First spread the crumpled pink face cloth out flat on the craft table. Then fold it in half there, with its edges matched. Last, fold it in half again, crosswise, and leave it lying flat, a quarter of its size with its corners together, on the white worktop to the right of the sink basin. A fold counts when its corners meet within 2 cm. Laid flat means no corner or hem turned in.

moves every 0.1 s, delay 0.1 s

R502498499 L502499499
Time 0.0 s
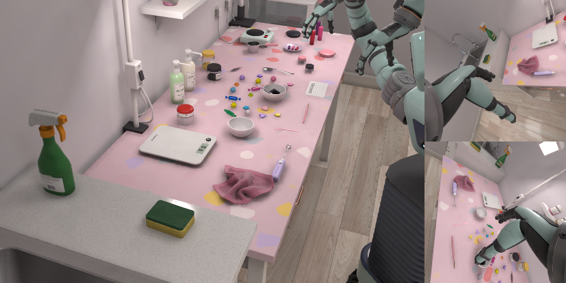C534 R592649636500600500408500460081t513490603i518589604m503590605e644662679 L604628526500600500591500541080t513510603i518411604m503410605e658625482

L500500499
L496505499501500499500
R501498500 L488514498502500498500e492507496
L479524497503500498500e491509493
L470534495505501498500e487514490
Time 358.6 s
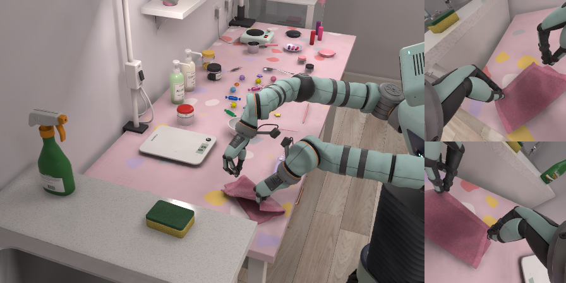C534 R520712525510599498417508445000t512535605i517542605m504541605e576681600 L536712497496592540586483548000t513468606i514457606m505462553e632668469

hold
Rm500499500
Rt501504498
hold
hold
R501498499t501505498i500497499
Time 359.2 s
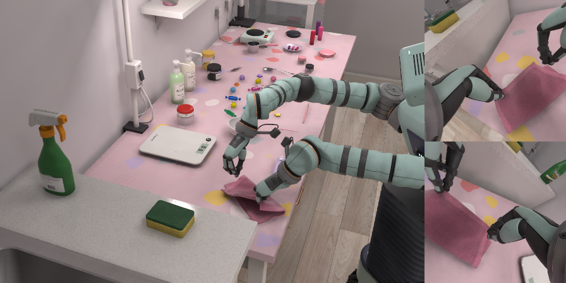C534 R520712525510599498417508445000t512535604i518543605m503541605e576681600 L537712497496592540586483548000t513468606i514457606m505462553e632668469

R497502496501498499500t501503499i500499500m500502500
R492506492502497498500t500494500i500508501m500509501
R490508490502496499500t500485500i500515500m500515501 L502499500
R491508489502495499500t500484500i501516500m500516500
R493509491502496499500i500511499
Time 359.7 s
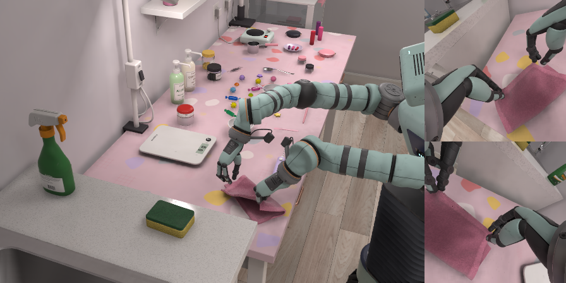C534 R516716521513599502420511440012t512527604i518552606m503552606e576682592 L537712497496592540586483548000t513468606i514457606m505462553e632668469

R495511494502498500500
R498513497501499500500t501498500
R501514499
R502512501
R503509501
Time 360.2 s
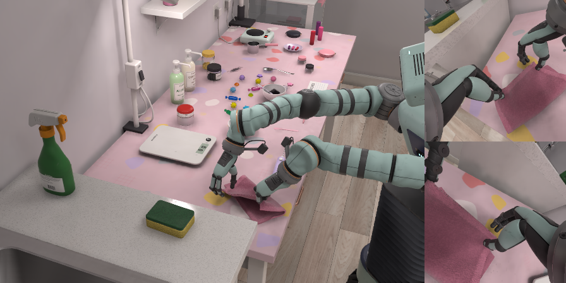C534 R513724519514599504423514438028t513519604i518560605m503559605e578687583 L537712497496592540586483548000t513468606i514457606m505462553e632668469

R503504501
hold
hold
Rt500503500i500498500m500498500
Rt500505500i500496500m500495500
Ri500496500
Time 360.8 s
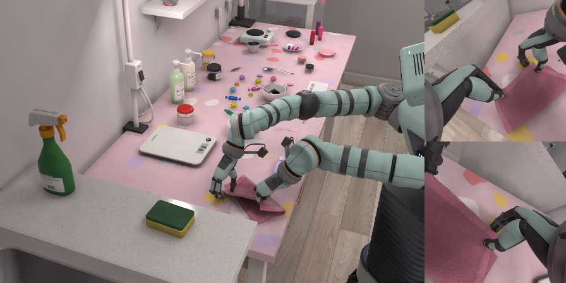C534 R513725519514599504423514438026t513520604i518559605m503558605e577688583 L537712497496592540586483548000t513468606i514457606m505462553e632668469

Rt500504500i500496500m500495500
Rt500504500i500496500m500495500
Ri500496500m500495500
Rt499503500i500496500m500495500
Rt499504500i500496500m500495500
